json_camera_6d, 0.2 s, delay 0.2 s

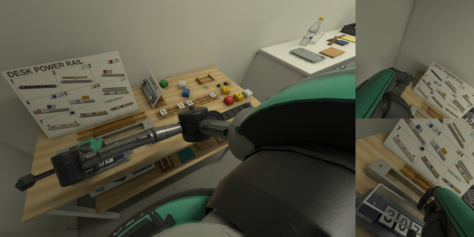R -312 153 496, -5 59 80, -45 -73 51, 25, tips 16 19 107, 16 74 107, 6 45 63, -10 43 56, -22 42 51. L -478 -2 56, 41 -18 89, 91 12 -40, 96, tips 15 12 123, 21 -106 124, 4 -106 125, -13 -107 122, -28 -104 102. Base. Head -34 49. Camera 539, 2 -63 -78
{"right": {"position": [-0.312, 0.153, 0.496], "rotation": [-0.893, 0.335, -0.300, -0.447, -0.732, 0.515], "gripper": 0.025, "thumb": [0.016, 0.019, 0.107], "index": [0.016, 0.074, 0.107], "middle": [0.006, 0.045, 0.063], "ring": [-0.010, 0.043, 0.056], "little": [-0.022, 0.042, 0.051]}, "left": {"position": [-0.478, -0.002, 0.056], "rotation": [0.035, -0.977, -0.211, 0.911, 0.118, -0.395], "gripper": 0.096, "thumb": [0.015, 0.012, 0.123], "index": [0.021, -0.106, 0.124], "middle": [0.004, -0.106, 0.125], "ring": [-0.013, -0.107, 0.122], "little": [-0.028, -0.104, 0.102]}, "base": [0.000, 0.000, 0.000], "head": [-0.601, 0.853]}

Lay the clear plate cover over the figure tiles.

{"right": {"position": [-0.312, 0.167, 0.513], "rotation": [-0.893, 0.333, -0.303, -0.447, -0.733, 0.512], "gripper": 0.010, "thumb": [0.017, 0.027, 0.105], "index": [0.017, 0.066, 0.105], "middle": [0.006, 0.045, 0.063], "ring": [-0.011, 0.043, 0.055], "little": [-0.022, 0.042, 0.051]}, "left": {"position": [-0.478, -0.002, 0.056], "rotation": [0.035, -0.977, -0.211, 0.911, 0.118, -0.395], "gripper": 0.096, "thumb": [0.015, 0.012, 0.123], "index": [0.021, -0.106, 0.124], "middle": [0.004, -0.106, 0.125], "ring": [-0.013, -0.107, 0.122], "little": [-0.028, -0.104, 0.102]}, "base": [0.000, 0.000, 0.000], "head": [-0.601, 0.853]}
